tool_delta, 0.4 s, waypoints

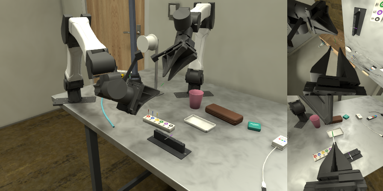R 44 283 673, 83 45 32, 44 -19 -88, 1. L 81 239 708, -24 56 -79, 76 62 21, 22. Camera 453, 0 40 91, 100 0 0

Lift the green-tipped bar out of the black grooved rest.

R499499500500500500499 L501497506500498496499
